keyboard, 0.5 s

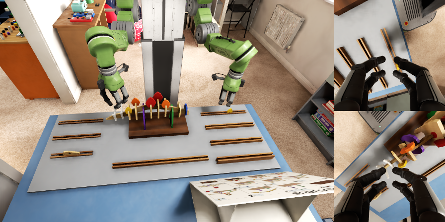R -188 506 507, 0 100 0, 84 0 -54, 13, tips 18 -15 147, 18 15 146, -18 15 147, -18 -15 147. L 300 578 606, -1 100 0, 29 0 96, 17, tips 18 17 146, 18 -16 147, -18 -16 147, -18 16 147. Base. Camera 698, 3 74 68, 100 -4 0

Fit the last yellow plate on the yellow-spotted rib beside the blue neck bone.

R> a10 f9 w2 q20 L> d61 f30 w17 q18 x1
